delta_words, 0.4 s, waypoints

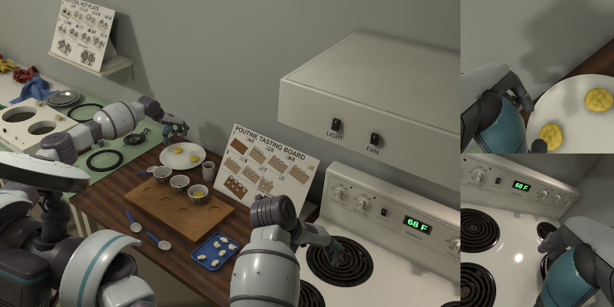R 200 921 784, 0 100 -1, 97 0 25, 119, tips 21 -14 152, 30 130 154, 6 130 155. L -273 1177 1760, 0 100 -1, -73 -1 -68, 29, tips 24 -24 134, 24 -92 135, 9 -54 93. Camera 1248, 0 58 81, 100 1 0

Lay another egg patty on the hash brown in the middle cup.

R near 1 tipaway 0t500500500 L left 1 away 7 tipaway 1 open 1t500500500i500500500m500500500
